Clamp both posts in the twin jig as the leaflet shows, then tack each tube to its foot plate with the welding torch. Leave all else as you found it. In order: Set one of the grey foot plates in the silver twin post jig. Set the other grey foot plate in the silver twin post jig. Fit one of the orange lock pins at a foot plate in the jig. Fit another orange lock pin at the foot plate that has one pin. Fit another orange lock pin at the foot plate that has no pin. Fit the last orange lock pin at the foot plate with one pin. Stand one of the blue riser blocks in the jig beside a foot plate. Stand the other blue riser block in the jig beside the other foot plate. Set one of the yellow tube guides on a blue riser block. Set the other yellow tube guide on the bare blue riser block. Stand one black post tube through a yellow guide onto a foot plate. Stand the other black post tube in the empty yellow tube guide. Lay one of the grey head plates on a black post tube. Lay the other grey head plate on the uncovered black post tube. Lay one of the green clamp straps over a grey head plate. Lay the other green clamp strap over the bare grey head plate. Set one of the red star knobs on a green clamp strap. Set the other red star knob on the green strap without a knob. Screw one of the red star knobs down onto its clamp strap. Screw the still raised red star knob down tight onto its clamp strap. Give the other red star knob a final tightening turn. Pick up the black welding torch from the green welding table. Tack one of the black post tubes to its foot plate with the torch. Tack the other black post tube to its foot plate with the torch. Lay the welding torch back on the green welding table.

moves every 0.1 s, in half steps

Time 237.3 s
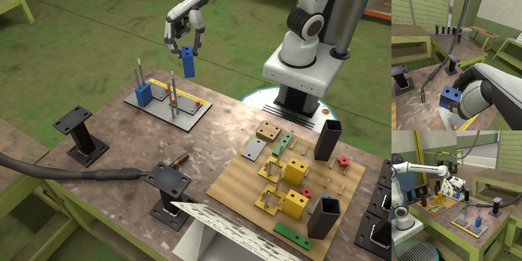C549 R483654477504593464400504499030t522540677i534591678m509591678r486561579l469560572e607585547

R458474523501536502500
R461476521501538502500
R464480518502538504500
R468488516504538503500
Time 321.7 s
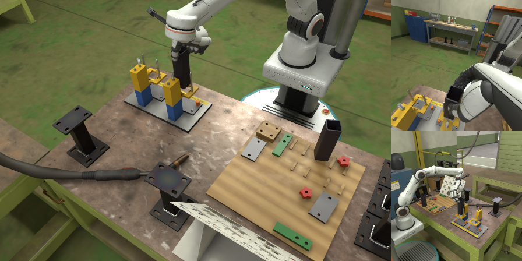C549 R477670496465590526559500581044t521534676i533599678m508600677r485561579l469559572e564602513

hold
hold
Rt505533490m500486495
hold
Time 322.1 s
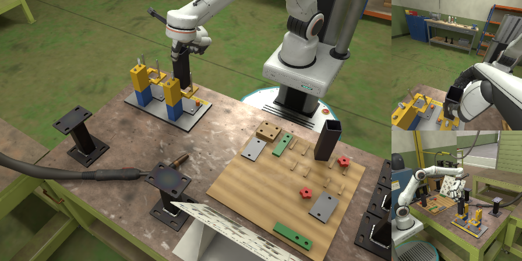C549 R477670496465590525559500581044t521534676i533599678m509600677r485561579l469559572e564602514

R504496500
R506496499
hold
hold
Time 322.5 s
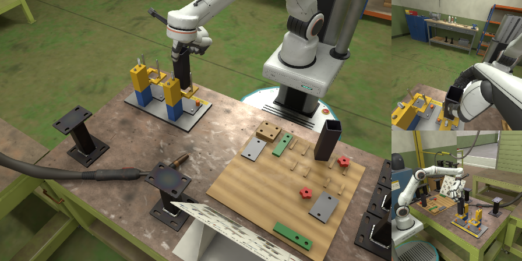C549 R477670496465590525559500581044t521534676i533599678m509600677r485561579l469559572e564602514

hold
hold
hold
hold
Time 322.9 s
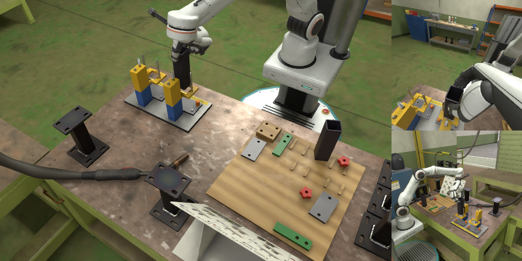C549 R478670496465590525559500581044t521534676i533599678m509600677r485561579l469559572e564602514

hold
hold
hold
hold
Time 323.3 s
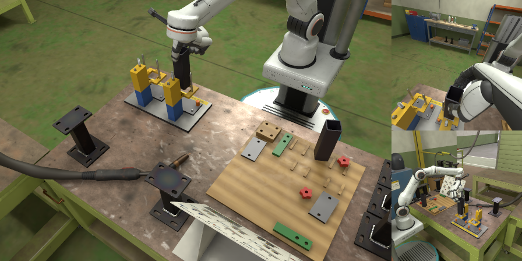C549 R478670496465590525559500581044t521534676i533599678m509600677r485561579l469559572e564602514

hold
hold
hold
hold
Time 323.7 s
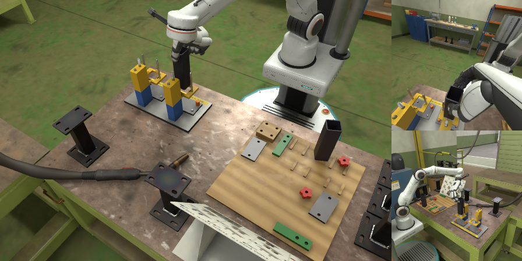C549 R478670496465590525559500581044t521534676i533599678m509600677r485561579l469559572e564602514

hold
hold
hold
hold
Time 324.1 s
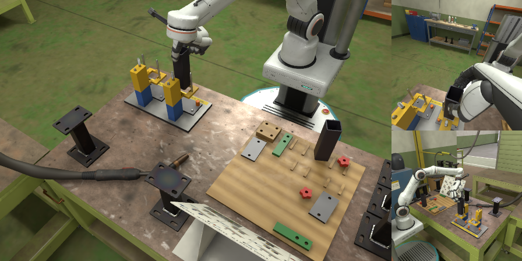C549 R478670496465590525559500581044t521534676i533599678m509600677r485561579l469559572e564602514

hold
hold
hold
hold
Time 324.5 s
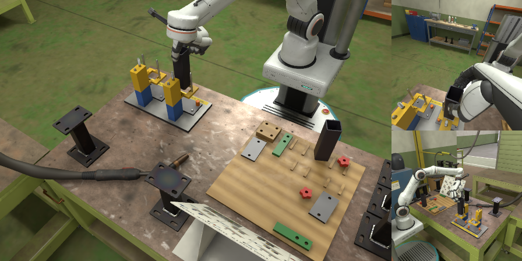C549 R478670496465590525559500581044t521534676i533599678m509600677r485561579l469559572e564602514

hold
R505500502
R509508505
R506512504
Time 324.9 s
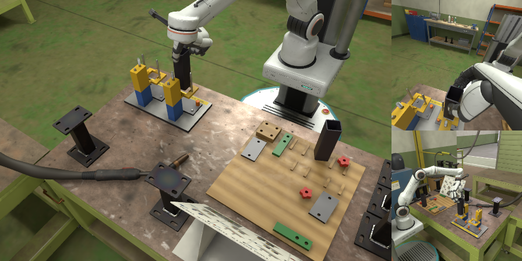C549 R478672496465590525559500581044t521534676i533599678m509600677r485561579l469559572e565601514

R503510501
R503510501
R503510501
R503510501
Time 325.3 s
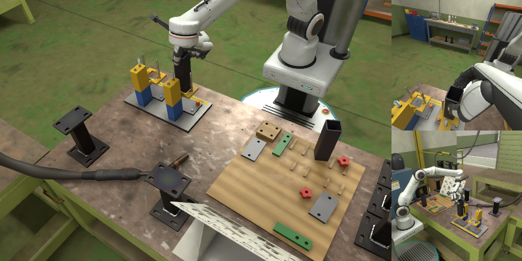C549 R478675496465590526559500581044t521534676i533599678m509600677r485561579l469559572e564602514

R503508501
R503506501
hold
Rt504535489i498481495m499485495
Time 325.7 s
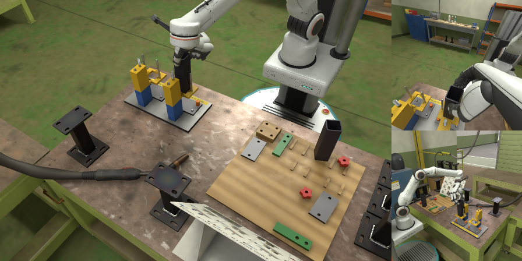C549 R478676496464590525559500581043t522535676i534599678m509600677r485561579l469559572e564602513

hold
hold
R498502501
R497498499
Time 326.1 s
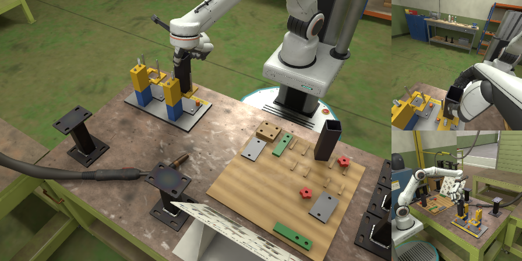C549 R478676496464590525558500581043t522535676i534599678m509600677r485561579l469559572e564602513

R500496500
R503498501
R505498502
R506498504
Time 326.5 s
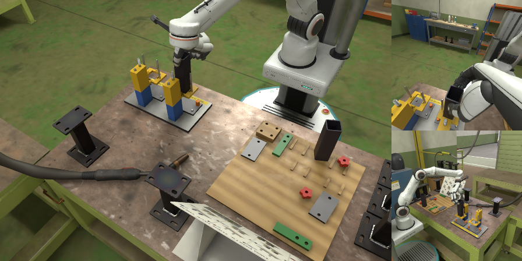C549 R478676496465590526559500581043t522535676i534599678m509600677r485561579l469559572e564602513

R504498505
R502496508
R499496507
R496498506
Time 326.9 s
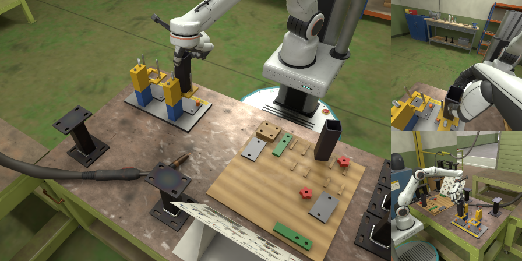C549 R479676497464590525558501581043t522535676i534599678m509600677r485561579l469559572e565601514

R496498502
R497498499
R498498496
R500498496
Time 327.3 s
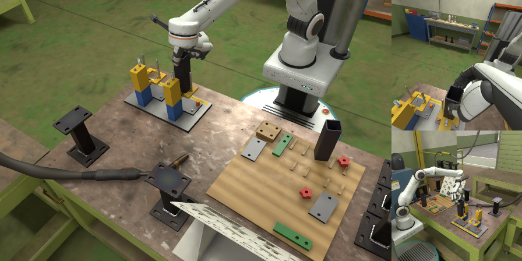C549 R478676497465590525559500581043t522535676i534599678m509600677r485561579l469559572e564602514

R503500496
R507500496
R509498500
R508498503
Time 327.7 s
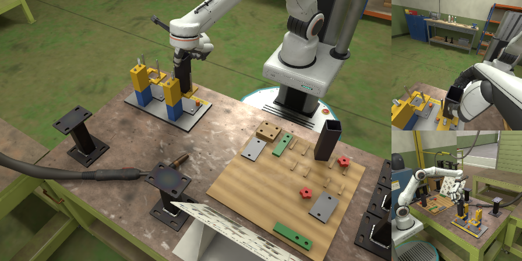C549 R479676496465590526559500581043t521535676i534599678m509600678r485561579l469559572e564602513

R504498507
R503498510
R499498507
R496498502
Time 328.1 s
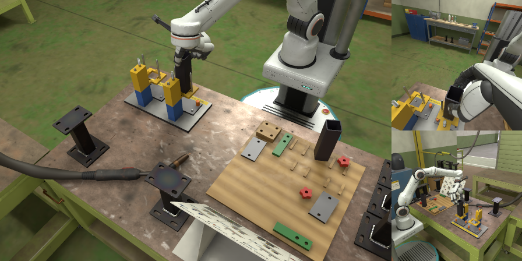C549 R479677497464590525558500581044t522535676i534599678m509600678r485561579l469559572e565601514

R497496499
R502498499
R502500499t504534490m500485495
hold
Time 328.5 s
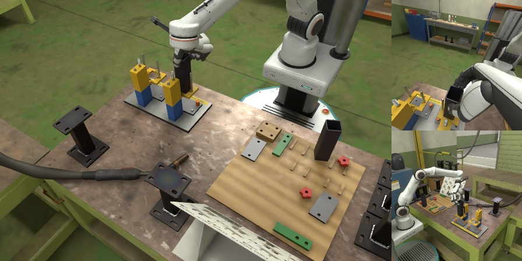C549 R478677497465590525559500581044t521535676i534599678m509600678r485561579l469559572e564602513

R503494501
hold
hold
R503508501t504533490m499486495
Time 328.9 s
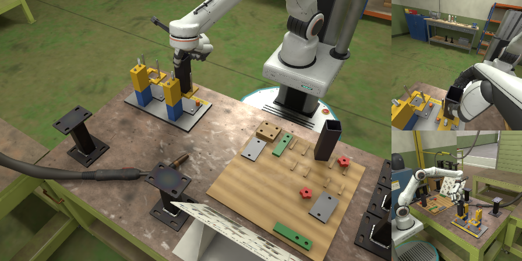C549 R478677497465590525559500581044t521534676i534599678m509600678r485561579l469559572e564602513

R503526501
R503542501
R503550501
R503544501
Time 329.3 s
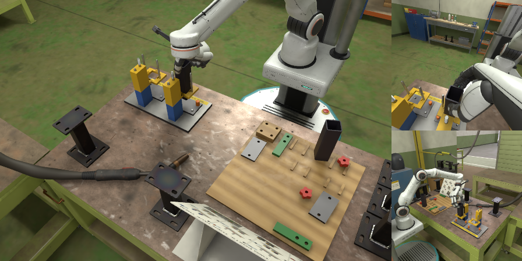C549 R478687497465590526559500581044t521534676i534599678m509600677r485561579l469559572e562603512

R503532501
R503514501
hold
hold
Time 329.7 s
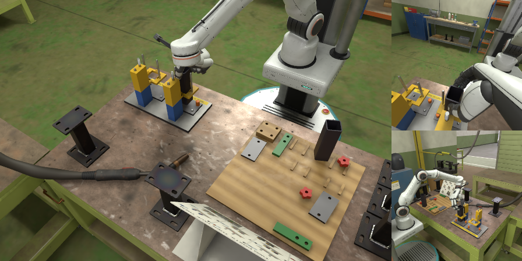C549 R478692497465590526559500581044t521534676i534599678m509600677r485561579l469559572e561604511

hold
hold
Rt503527493i498485496m500489497
Rt503521495i498488497m500492498
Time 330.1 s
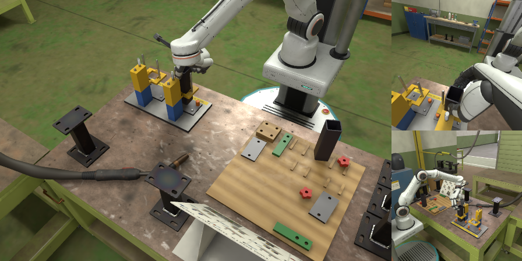C549 R478692497465590525559500581044t521534676i533599678m509600678r485561579l469559572e561604511

Rt502517496i498490497m500493498
Rt502514497i499491498m500494498
Rt502512498i499492498m500495499
Rt502511498m500496499
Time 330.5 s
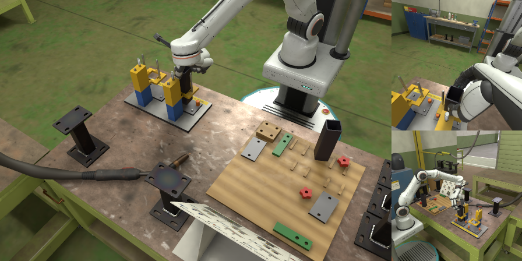C549 R478692497465590525559500581045t521534676i533600678m509600678r485561579l469559572e561604511

Rt502510498i499493498
Rm500497499
Rt502509499i500493499
Rt502508499
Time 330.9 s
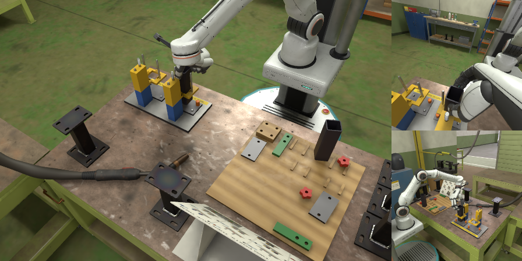C549 R478692497465590525559500581045t521534676i533600677m509601678r485561579l469559572e562604512

Ri500493499
hold
Ri499494499
hold
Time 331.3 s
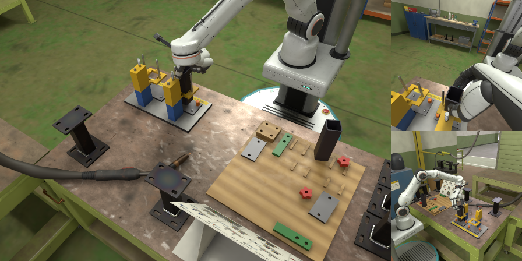C549 R478692497465590525559500581046t521533677i533600678m509601678r485561579l469559572e562604512

hold
hold
Rt501510498i500495499m500494498
Ri501498500m500493499
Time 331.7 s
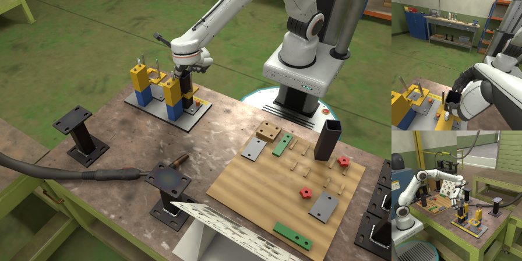C549 R478691496464590525558500581038t523537676i532594677m509600678r485561579l469559572e562604512

Rt499505499i501500500m500495499
Rt499505499i500499500m500495499r500500501l501500501
Rt499504499i500498500m499494498
Rr500500499
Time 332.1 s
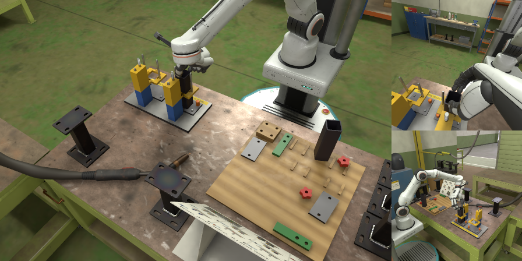C549 R478691496464590525559501581033t523542675i533593677m509599678r486561580l469559573e562604512

hold
Rt499504500l500500499
hold
Ri500499500m500493498
